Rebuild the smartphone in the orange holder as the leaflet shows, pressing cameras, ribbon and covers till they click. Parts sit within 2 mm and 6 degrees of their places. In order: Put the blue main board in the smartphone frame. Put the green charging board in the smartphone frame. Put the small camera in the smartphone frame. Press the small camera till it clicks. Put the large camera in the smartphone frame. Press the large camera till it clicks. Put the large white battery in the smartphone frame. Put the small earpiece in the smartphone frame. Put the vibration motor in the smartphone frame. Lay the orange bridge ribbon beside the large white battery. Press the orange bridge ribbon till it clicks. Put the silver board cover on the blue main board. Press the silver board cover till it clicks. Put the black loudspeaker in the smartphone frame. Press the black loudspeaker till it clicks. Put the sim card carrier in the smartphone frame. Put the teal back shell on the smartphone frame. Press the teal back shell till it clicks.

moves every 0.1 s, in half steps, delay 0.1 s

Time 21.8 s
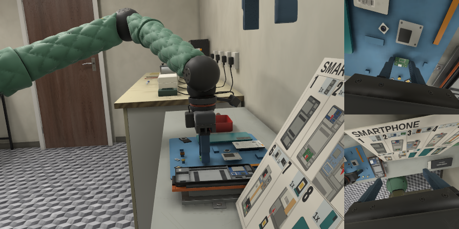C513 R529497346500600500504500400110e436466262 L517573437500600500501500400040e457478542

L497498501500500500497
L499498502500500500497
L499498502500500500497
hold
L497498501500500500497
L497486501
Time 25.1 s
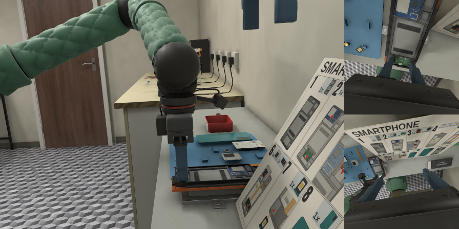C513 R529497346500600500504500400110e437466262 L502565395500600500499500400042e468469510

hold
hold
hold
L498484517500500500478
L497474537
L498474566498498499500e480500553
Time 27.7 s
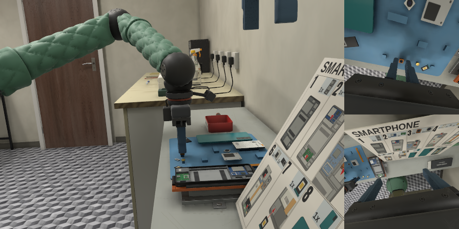C513 R529497346500600500504500400110e437466262 L503572447500600500502500400020e448477554

hold
hold
L497498501
hold
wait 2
L497498501
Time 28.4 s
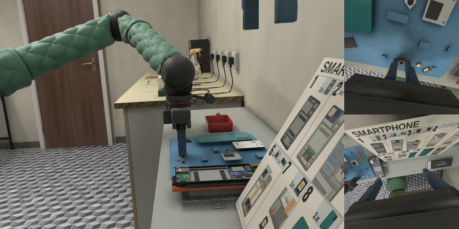C513 R529497346500600500504500400110e436466262 L503572447500600500502500400020e448477554

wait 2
L499498502499500497497
hold
L496498503500500500500
L497498501500500500497e507500490
L497498501500500500500
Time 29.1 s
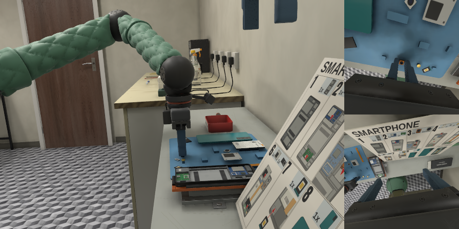C513 R529497346500600500504500400110e436466262 L503573447501600500502500400014e448476554

L497496501500500500497
hold
L499496502500500500497
hold
hold
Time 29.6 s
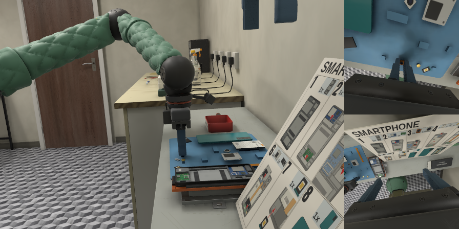C513 R529497346500600500504500400110e436466262 L503572447500600500502500400011e448476554

L498486499
L500464496
L510450476
L524450445e534484446
L537460418e552486419
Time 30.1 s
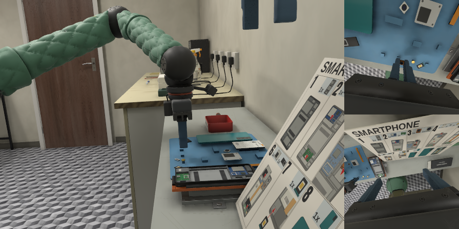C513 R528497346500600500504500400110e436466262 L506564441500600500502500400011e450472549

L542474405e559494406
L543488403500502500500e560506405
L543492401e560512400
L544494404498502499500e555514400
L542496405498502499500e552520398
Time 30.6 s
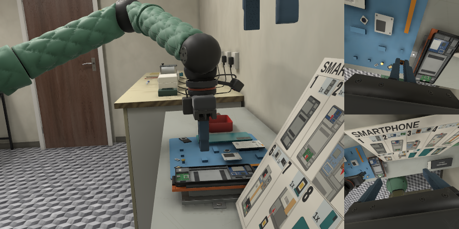C513 R529497346500600500504500400110e437466262 L518561414500600500501500400011e463471524

L539500410e547526403
L539502414499502497500e542526405
L533502427e534522416
L525502441
L517504457
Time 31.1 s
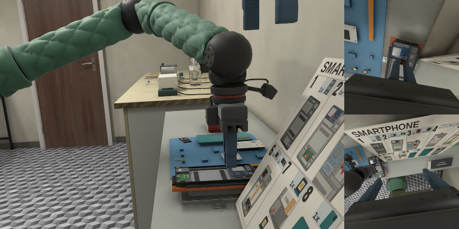C513 R529497346500600500504500400110e437466262 L528562393500600500500500400011e472474503

L511510474
L505510489500500500500
L499504497
hold
hold
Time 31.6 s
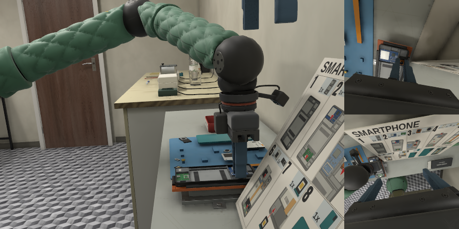C513 R529497346500600500504500400110e437466262 L529564389500600500500500400011e473476499

hold
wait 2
L500496504
hold
hold
L497496501
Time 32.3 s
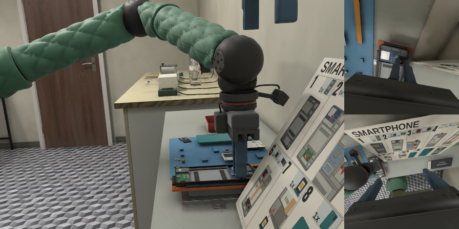C513 R529497346500600500504500400110e437466262 L529564389500600500500500400011e473476499

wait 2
L496500500
L496504500
L495502502500502500500
L496498503
hold
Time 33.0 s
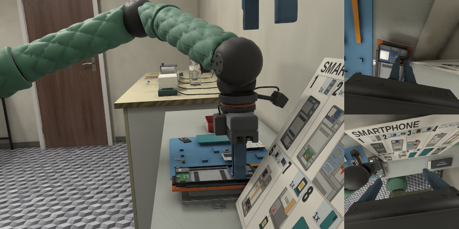C513 R529497346500600500504500400110e437466262 L529565389500600500499500400011e473476499

hold
L497496501500500500507
hold
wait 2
L499496502
L499492502
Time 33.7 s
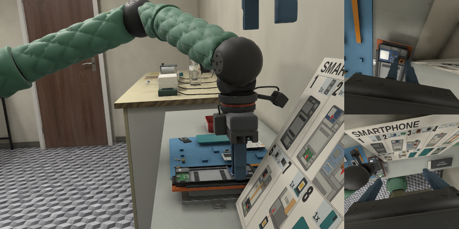C513 R529497346500600500504500400110e437466262 L529564389500600500499500400018e473476499

L499490502
hold
L496496503
hold
hold
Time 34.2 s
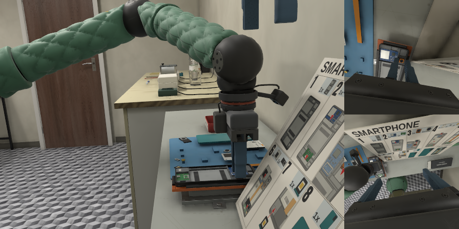C513 R529497346500600500504500400110e437466262 L529564389500600500499500400018e473476499

L497496501500500500482
hold
hold
hold
L498500504
L498508504
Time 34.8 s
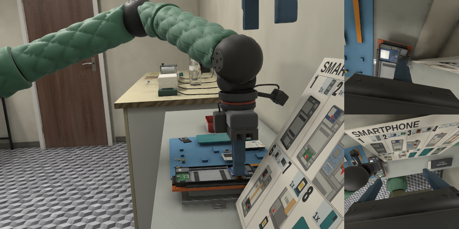C513 R529497346500600500504500400110e437466262 L529564389500600500499500400000e473476499

L500514504
L500514504
L500514504e508516488
hold
L500504504
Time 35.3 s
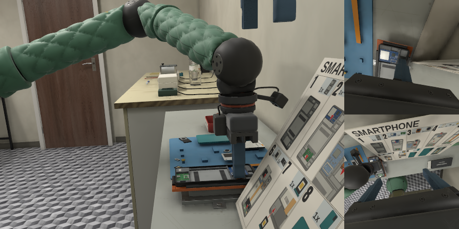C513 R528497346500600500504500400110e437466262 L529565389500600500499500400000e474476499

L500486504
L500472513
L498468526
L496476534
L498488535e496502516
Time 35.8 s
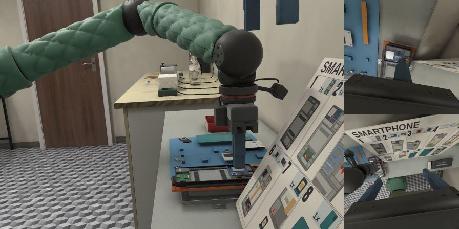C513 R529497346500600500504500400110e437465262 L530560394500600500499500400000e472474503

L500496527e501508507
hold
hold
hold
hold
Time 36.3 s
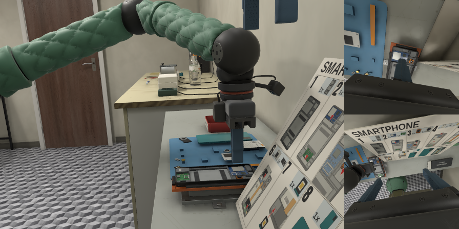C513 R529497346500600500504500400110e436466262 L530560397500600500499500400000e471474505

hold
L500496527498502499524
L502496555498506499500
L503498582500516500500e490518555
L504498598500526500500e484518566
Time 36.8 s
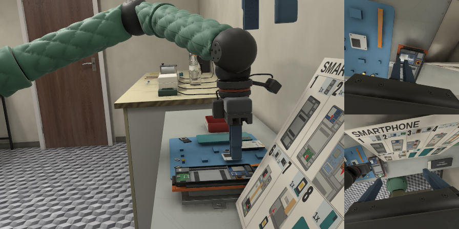C513 R529497346500600500504500400110e437466262 L530560407500600500493500400024e469474515

L506498599500532500500e484524568
L504498594500536500500e483526565
L503500591500538500500e483528561
L506500590501536498500e479524559
L505504592501532498500e480530557
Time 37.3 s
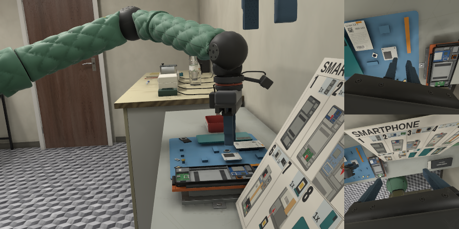C513 R529497346500600500504500400110e436466262 L533561432501600499461500408024e461478535

L504506589500528500500e479528554
L502512575500518500500e484526541
L501516559500508500500e491524527
L499520538
L500518518
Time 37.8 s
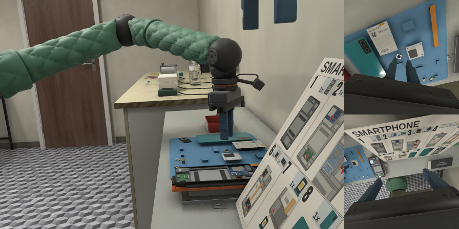C513 R529497346500600500504500400110e436466262 L534565450500600499448499415024e455483548

L499510506
L499502502
hold
hold
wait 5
L497514501500502500500
